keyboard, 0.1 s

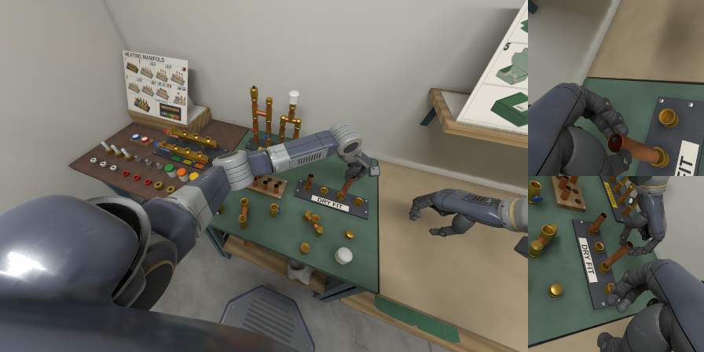R 407 419 189, 0 100 0, -45 0 89, 31, tips 15 24 124, 24 70 125, 6 70 125, -10 40 66, -21 39 59. L 318 501 399, 0 100 0, -92 0 -40, 14, tips 15 -32 124, 24 -60 124, 6 -61 125, -10 -42 56, -22 -41 51. Base. Head 22 51. Camera 1446, 0 77 63, 100 0 0

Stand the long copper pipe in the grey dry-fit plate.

R> x1 L> f1 x14 middle -1 2 -1 ring 1 -1 -2
